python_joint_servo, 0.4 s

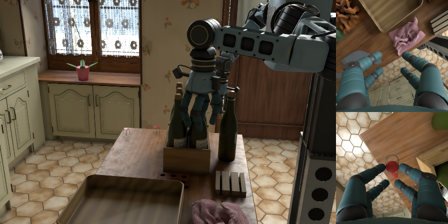R joints 59 84 -110 121 55 -51 -16, 276 -348 155, 0 0 -100, 40 92 0, 25, tips 18 -20 131, 19 21 131, -19 13 129, -19 -14 129. L joints 112 110 -109 127 -95 96 -104, 307 438 393, 0 0 -100, -52 -85 0, 38, tips 19 27 131, 19 -27 131, -19 -27 131, -19 26 131. Torso joints 870. Base. Camera 245 1291 724, 16 -93 -34, -98 -17 1
right.servo_j([1.033, 1.462, -1.919, 2.109, 0.953, -0.883, -0.277])
right.gripper.move(0.025)
right.move_thumb(0.018, -0.020, 0.131)
right.move_index(0.019, 0.021, 0.131)
right.move_middle(-0.019, 0.013, 0.129)
right.move_ring(-0.019, -0.014, 0.129)
left.servo_j([1.957, 1.924, -1.897, 2.212, -1.652, 1.679, -1.817])
left.gripper.move(0.038)
left.move_thumb(0.019, 0.027, 0.131)
left.move_index(0.019, -0.027, 0.131)
left.move_middle(-0.019, -0.027, 0.131)
left.move_ring(-0.019, 0.026, 0.131)
torso.move(0.870)
base.move(0.000, 0.000, 0.000)

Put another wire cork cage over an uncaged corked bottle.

right.servo_j([1.166, 1.568, -1.752, 2.388, 1.112, -1.181, -0.369])
right.gripper.move(0.010)
right.move_thumb(0.018, -0.016, 0.129)
right.move_index(0.019, 0.014, 0.129)
right.move_middle(-0.019, 0.012, 0.129)
right.move_ring(-0.019, -0.013, 0.129)
left.move_index(0.019, -0.028, 0.131)
left.move_middle(-0.019, -0.026, 0.131)
